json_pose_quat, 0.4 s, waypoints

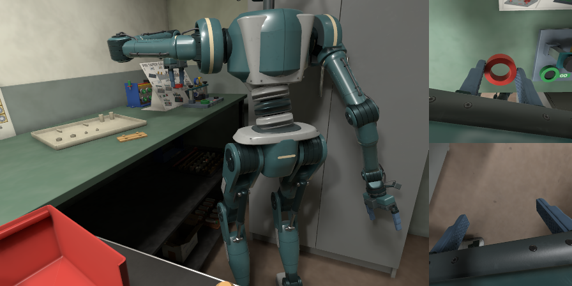R -155 -444 494, -27 -21 -94, -96 -5 29, 110. L 384 315 1047, 0 0 -100, 65 -76 -1, 49. Base. Camera -870 368 1181, 93 -16 -34, -19 -98 -5
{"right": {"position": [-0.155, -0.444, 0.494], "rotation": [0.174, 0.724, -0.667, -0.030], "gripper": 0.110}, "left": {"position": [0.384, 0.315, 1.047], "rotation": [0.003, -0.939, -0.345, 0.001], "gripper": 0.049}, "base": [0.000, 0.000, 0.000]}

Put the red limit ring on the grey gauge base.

{"right": {"position": [-0.156, -0.444, 0.494]}, "left": {"position": [0.477, 0.205, 1.069], "rotation": [0.001, -0.939, -0.344, 0.000], "gripper": 0.043}}
